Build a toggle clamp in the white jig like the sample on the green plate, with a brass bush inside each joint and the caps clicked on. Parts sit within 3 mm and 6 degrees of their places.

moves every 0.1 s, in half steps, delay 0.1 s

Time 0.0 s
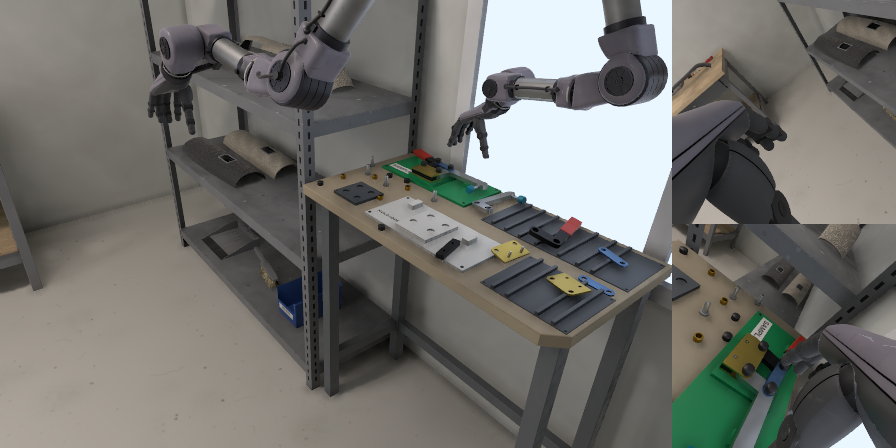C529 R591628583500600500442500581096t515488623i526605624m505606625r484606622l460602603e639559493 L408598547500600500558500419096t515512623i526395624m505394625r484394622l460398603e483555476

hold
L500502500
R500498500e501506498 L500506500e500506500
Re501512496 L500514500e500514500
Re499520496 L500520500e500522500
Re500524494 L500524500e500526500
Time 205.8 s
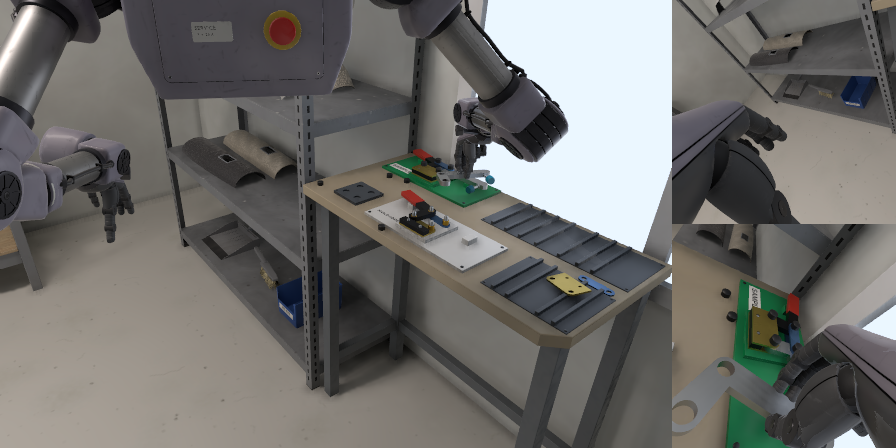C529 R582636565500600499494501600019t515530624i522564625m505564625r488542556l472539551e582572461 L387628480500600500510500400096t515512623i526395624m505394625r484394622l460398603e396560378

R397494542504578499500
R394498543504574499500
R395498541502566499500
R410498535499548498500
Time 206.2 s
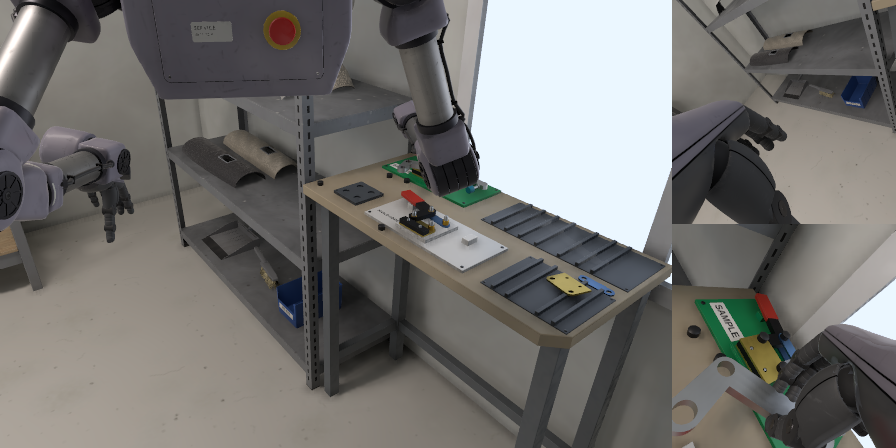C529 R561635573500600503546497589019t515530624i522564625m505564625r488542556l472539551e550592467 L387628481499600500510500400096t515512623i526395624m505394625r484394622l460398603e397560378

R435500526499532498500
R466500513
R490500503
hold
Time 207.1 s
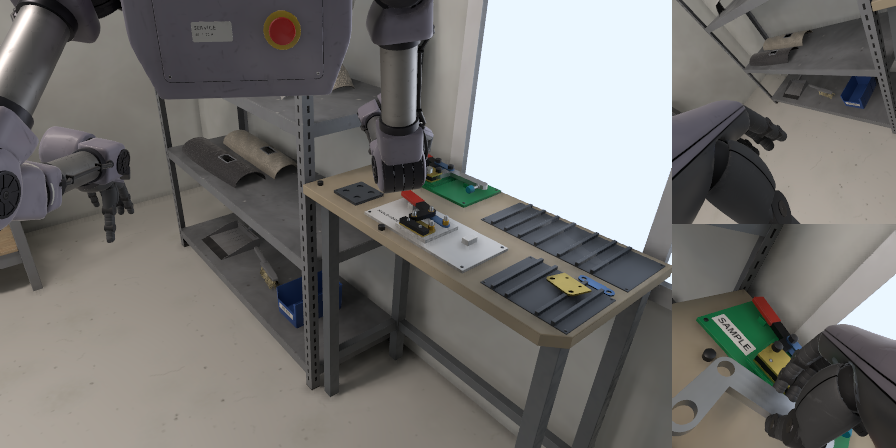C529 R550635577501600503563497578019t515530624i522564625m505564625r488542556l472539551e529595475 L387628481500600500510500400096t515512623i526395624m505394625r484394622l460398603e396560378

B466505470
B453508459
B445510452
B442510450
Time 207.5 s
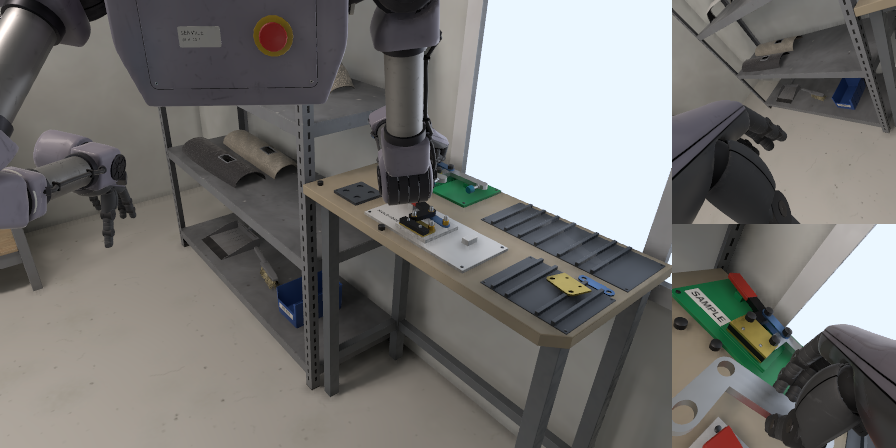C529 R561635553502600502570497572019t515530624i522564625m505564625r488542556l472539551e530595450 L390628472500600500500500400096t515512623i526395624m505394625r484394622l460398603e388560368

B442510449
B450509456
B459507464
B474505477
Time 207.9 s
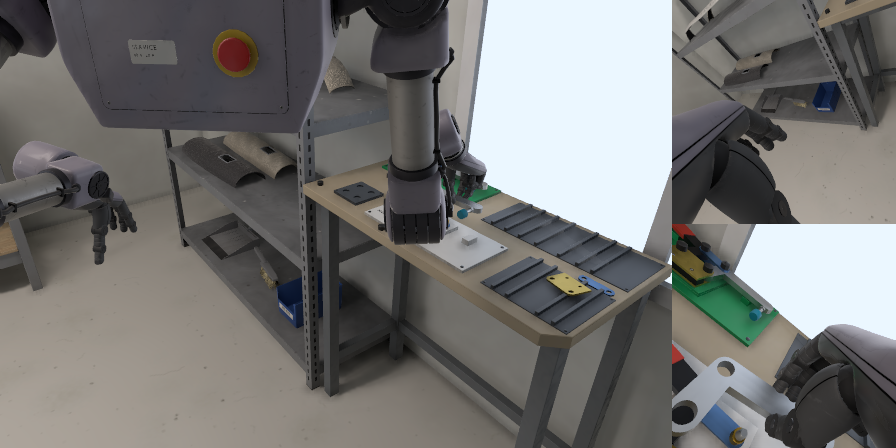C529 R572635519502600502578497563019t515530624i522564625m505564625r488542556l472539551e529595424 L392628460500600500488500401096t515512623i526395624m505394625r484394622l460398603e378560359

Rt505533485i499482494r500501500l500501500 B489502490
hold
hold
hold
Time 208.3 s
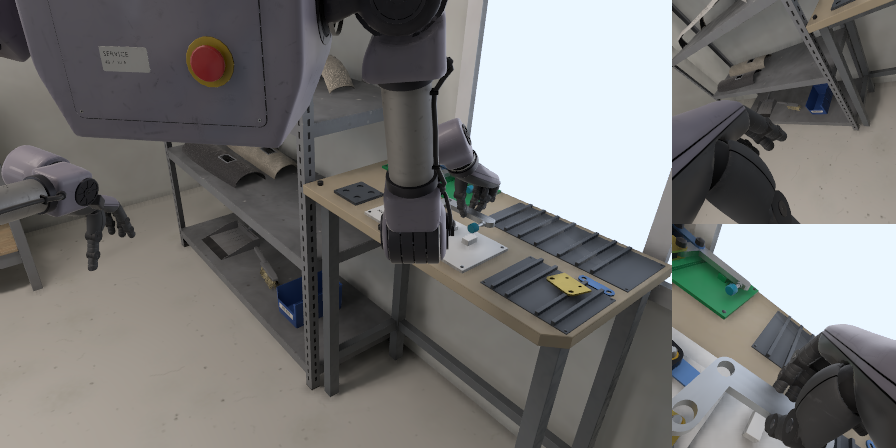C529 R574635508502600503581497559019t515530624i522564625m505564625r488543556l472540551e528595415 L393628457500600500484500401096t515512623i526395624m505394625r484394622l460398603e374560356

hold
hold
hold
R501512502
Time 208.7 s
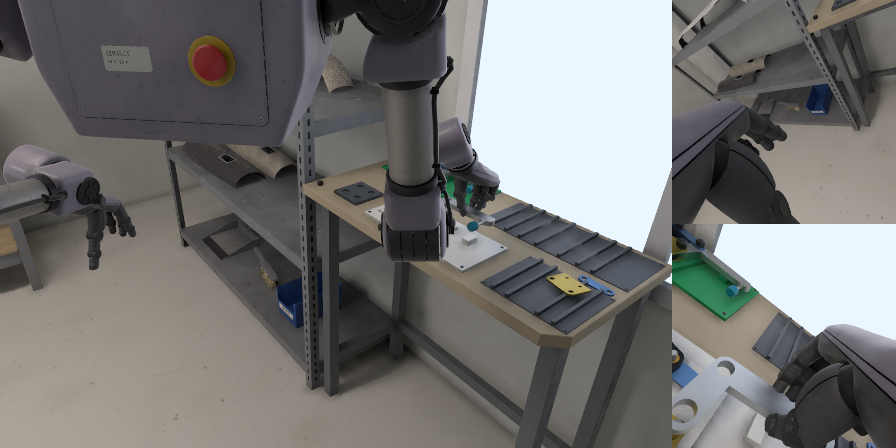C529 R575635508502600502581497559019t515530624i522564625m505564625r488543556l472540551e528595415 L393628457500600500484500401096t515512623i526395624m505394625r484394622l460398603e374560356

R501526502
R501534502
R501532502
R501530502
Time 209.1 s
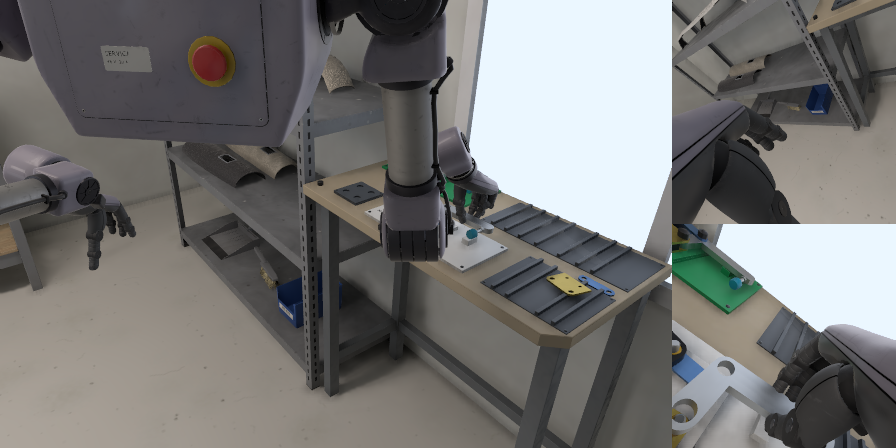C529 R575641508502600502581497559019t515530624i522564625m505564625r488543556l472540551e528595415 L393628457500600500484500401096t515512623i526395624m505394625r484394622l460398603e374560356

R500524500
R500514500
hold
hold
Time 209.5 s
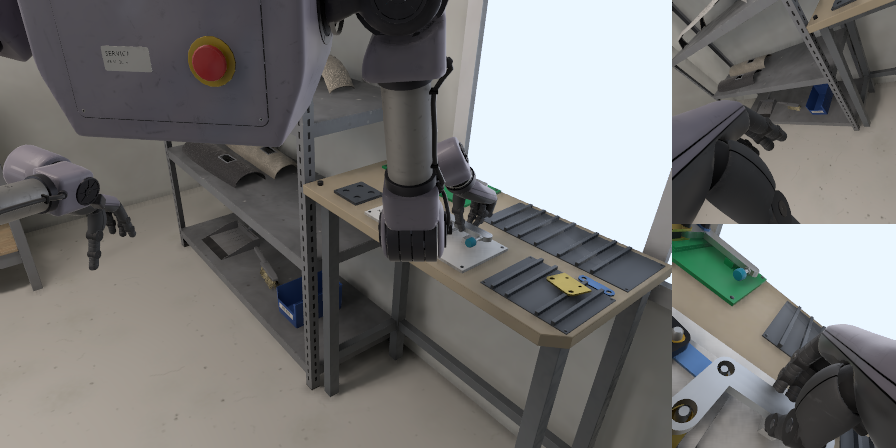C529 R575645508502600502581497559019t515530624i522564625m505564625r488543556l472540551e527596415 L393628457500600500484500401096t515512623i526395624m505394625r484394622l460398603e374560356

hold
hold
hold
R501498502
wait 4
R501500502503498501500
R501502502
R500504500
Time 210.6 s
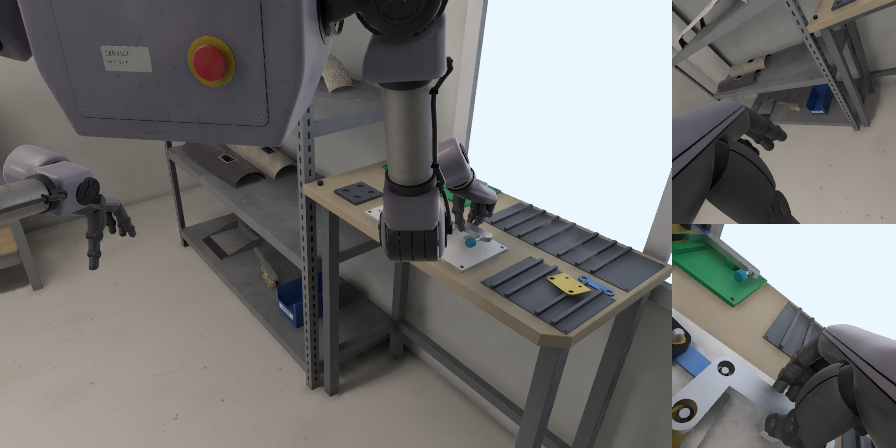C529 R575646509502600503580497560019t515530624i522564625m505564625r488543556l472540551e527595415 L393628457500600500484500401096t515512623i526395624m505394625r484394622l460398603e374560356

R501502502
R501500502
hold
R501500502
hold
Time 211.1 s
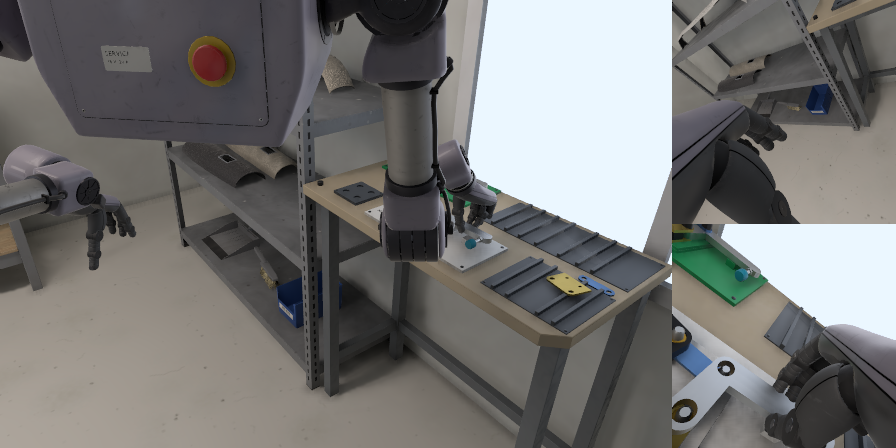C529 R575646509502600503580497560019t515530624i522564625m505564625r488543556l472540551e527595415 L393628457500600500484500401096t515512623i526395624m505394625r484394622l460398603e374560356

R498500501
hold
R499500498
hold
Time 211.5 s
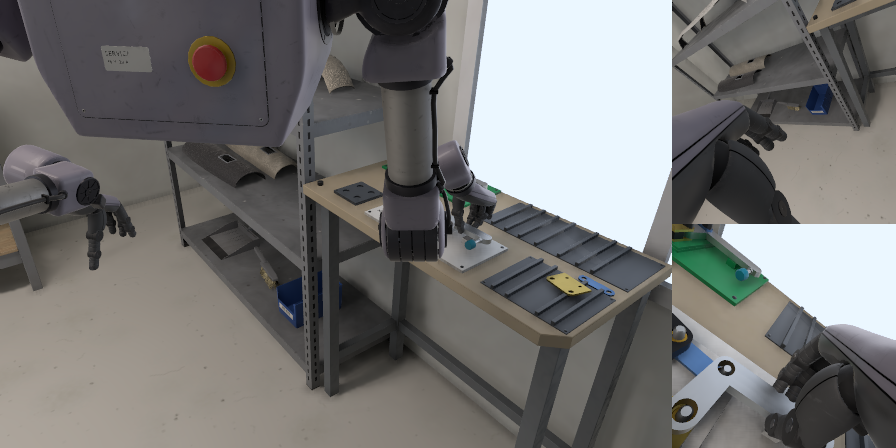C529 R575647509502600503580497560019t515531624i522564625m505564625r488543556l472540551e527596415 L393628457500600500484500401096t515512623i526395624m505394625r484394622l460398603e374560356

R502502499
R501504502
R500504500500502500500
R500504500
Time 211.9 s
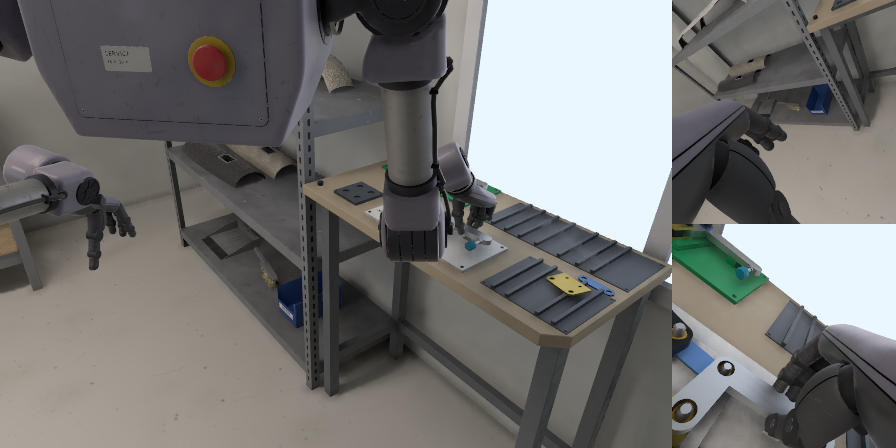C529 R575648509502600503580497560019t515531624i522564625m505564625r488543556l472540551e527596415 L393628457500600500484500401096t515512623i526395624m505394625r484394622l460398603e374560356

R499506498
R500504500
hold
hold
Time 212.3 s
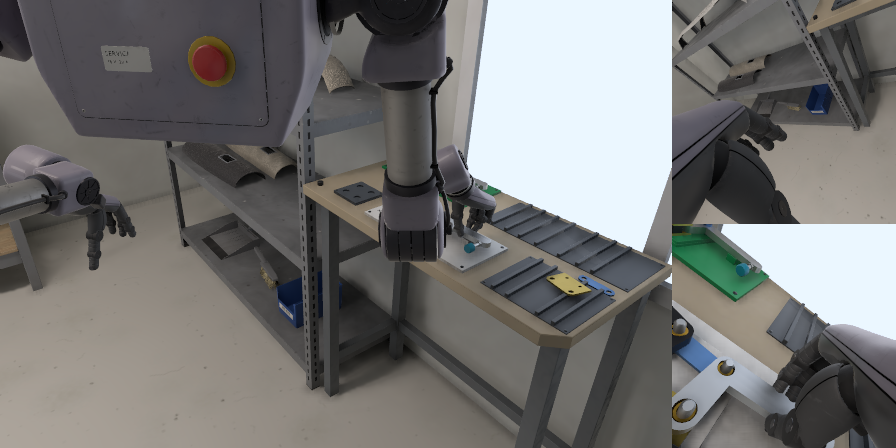C529 R575649509502600503581497559019t515531624i522564625m505564625r488543556l472540551e527596415 L393628457500600500484500401096t515512623i526395624m505394625r484394622l460398603e374560356

hold
R500500500t502517494i499491497m500492497
Rt501500500i500499500m500499500
Rt500499500i500501500m500501500
hold
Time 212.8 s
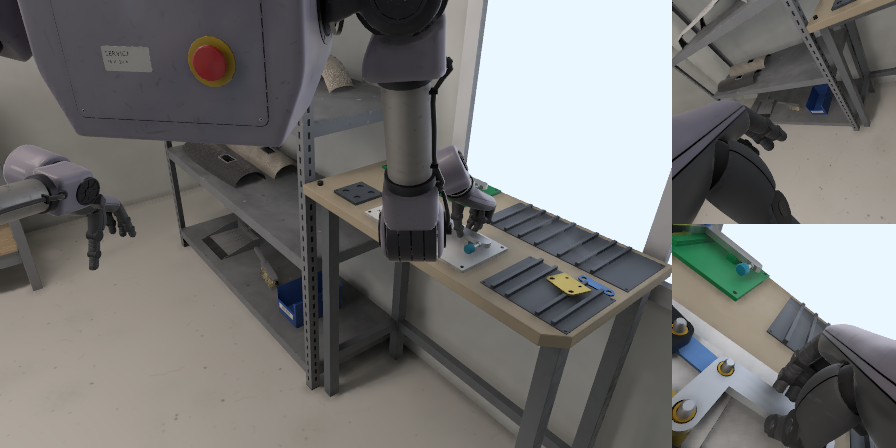C529 R575649509502600504581496559021t515529624i522565626m505565625r488543556l472540551e527596415 L393628457500600500484500401096t515512623i526395624m505394625r484394622l460398603e374560356

Ri500501500m500501500
Rt500500499i500501500m500501500
Rt500496500i500505500m500505500
Rt500492500i501507500m500507500r500498504l500499504
Ri500505500r500499505l501498505
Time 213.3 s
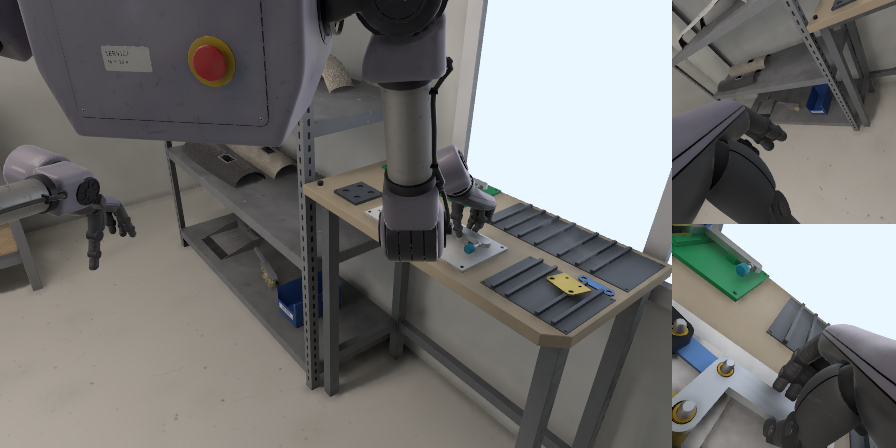C529 R575649509502600504581497559032t515524624i523571626m505571625r488542557l472540552e527596415 L393628457500600500484500401096t515512623i526395624m505394625r484394622l460398603e374560356

Rt500497500m500502500r500499505l501498506
Rr500499505l500499504
Rr500499505l500500503
R500486500l500500502
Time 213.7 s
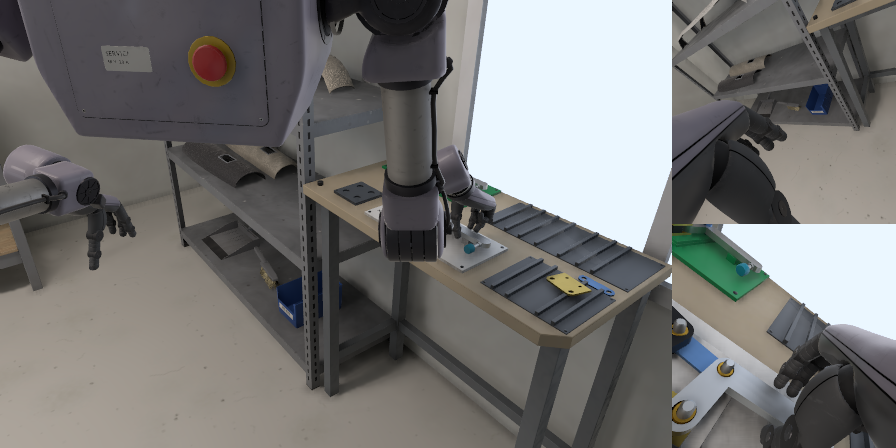C529 R575649509502600504581497559037t515521624i523573626m505573625r489540564l473538558e527596415 L393628457500600500484500401096t515512623i526395624m505394625r484394622l460398603e374560356

R500464500
R500448500
R500440500
R500454500
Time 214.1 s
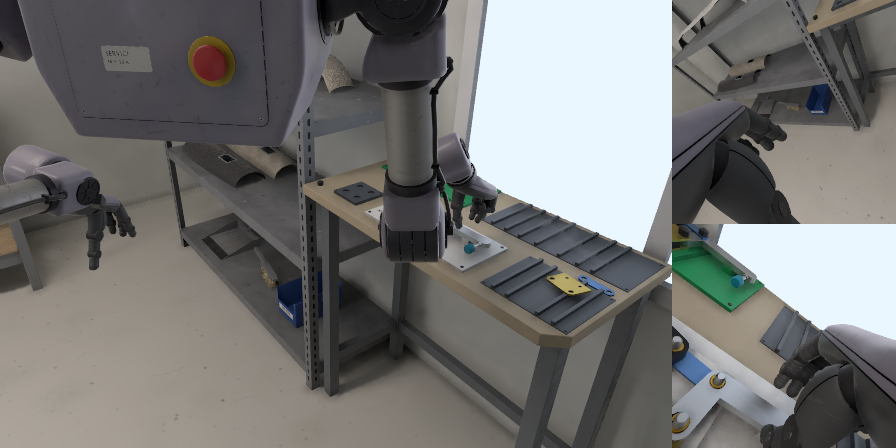C529 R575640509502600504581496559037t515521624i523573626m505573625r489540566l473538560e528596415 L393628457500600500484500401096t515512623i526395624m505394625r484394622l460398603e374560356

R501476502
hold
hold
hold
Ri500501500m500499500
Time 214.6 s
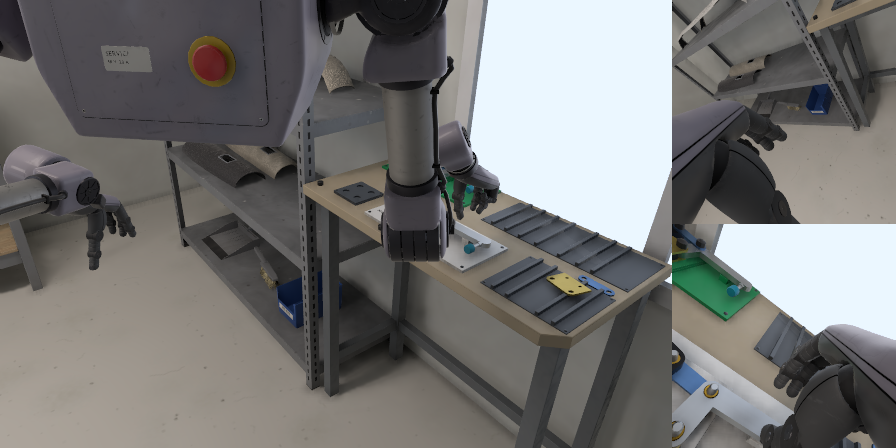C529 R575637509502600504581497559037t515521624i523573626m505573625r489540566l473538560e528595415 L393628457500600500484500401096t515512623i526395624m505394625r484394622l460398603e374560356

Rt500493502i501509502m500490494
Rt500481502i502521502m500478479
Rt500473500i502527499m500473460
Rt500476497i502521497m500483462
hold
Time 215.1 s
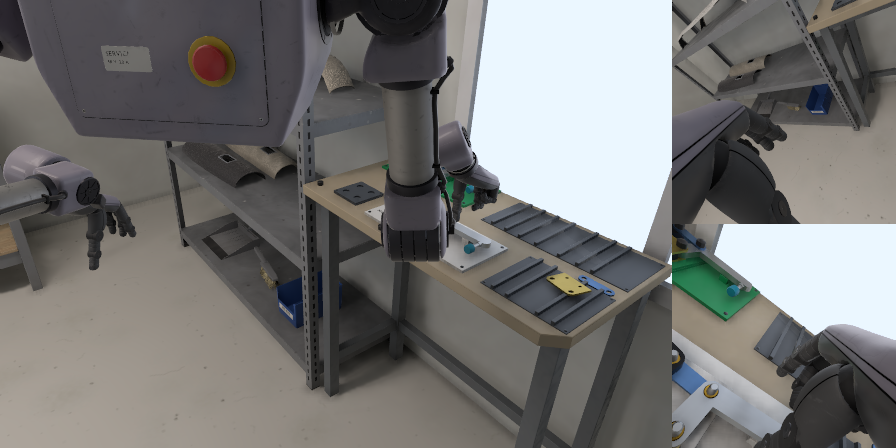C529 R575637509502600504581497559059t515498626i525598627m505545592r489540566l473538560e528595415 L393628457500600500484500401096t515512623i526395624m505394625r484394622l460398603e374560356

Rm500500489
hold
Rm500500497
R512500484499504498500t501502501i500496501
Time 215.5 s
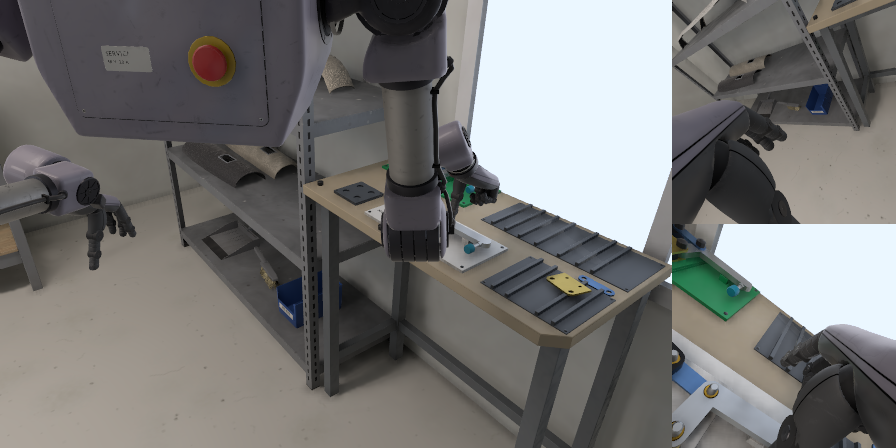C529 R575637509502600504581497559070t515488623i526604625m505543575r489540566l473538560e528595415 L393628457500600500484500401096t515512623i526395624m505394625r484394622l460398603e374560356

R529500458498508497500t500506501i499493500m500500499
R549500430498516497500t500509501i499491500
R563500413495522496500t500511501i499492499
R573500402494528494500t500510501i499492497
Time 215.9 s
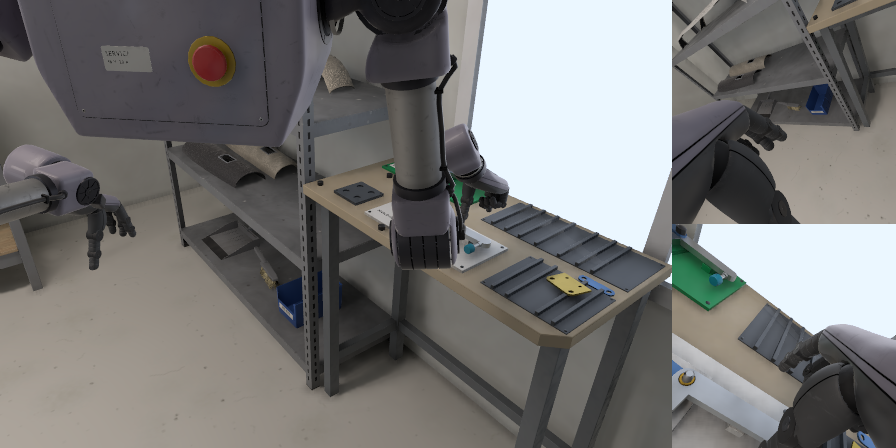C529 R582637498504600502585496552059t515495624i525594626m505543574r489540566l473538560e535595405 L393628457500600500484500401096t515512623i526395624m505394625r484394622l460398603e374560356

R573500399494530494500t500506499i499491492
R574504397493532495500t500503496i500495493
R573508399493532495500t500506491i500496493
R572514405493530495500i500496493
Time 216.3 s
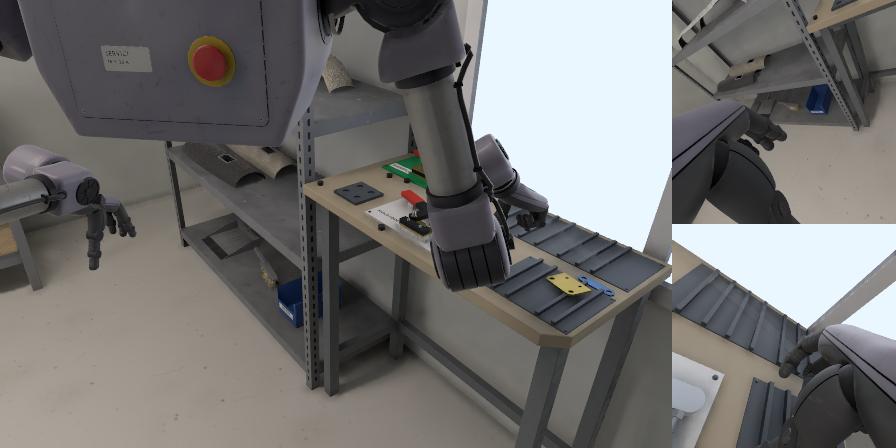C529 R596637480507600497593494535044t515504624i524583619m505543574r489540566l473538560e545592393 L393628457500600500484500401096t515512623i526395624m505394625r484394622l460398603e374560356

R563522417494524497500t500504493
R549526432496520498500t500504493
R537528448496514498500t500506499i499495499m500500499l500500499
R523520468497508499500t500500499i500500501m500501500l500499500
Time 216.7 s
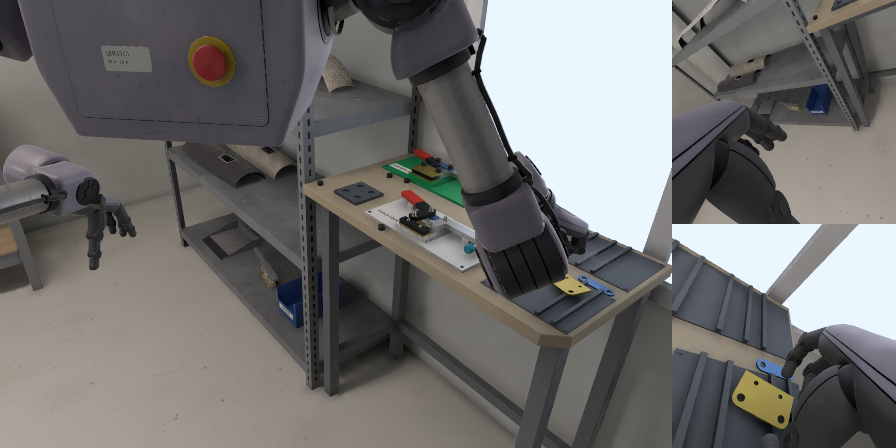C529 R609641462509599492598493517035t515511614i524579612m505543574r489540566l473538560e556585383 L393628457500600500484500401096t515512623i526395624m505394625r484394622l460398603e374560356

R509510488t500500498i500501500m500500501
R501502497m500500501
Ri500501500
Rl500501500
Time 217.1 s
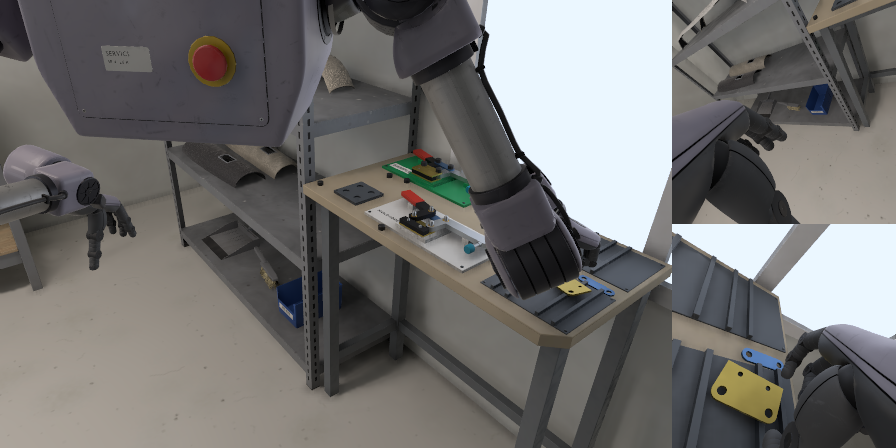C529 R612644457509599491599493514033t515513611i524579612m505544575r489540566l473537560e558584381 L393628457500600500484500401096t515512623i526395624m505394625r484394622l460398603e374560356

R504506507
R512518516499500498500
R519528524
R521534527
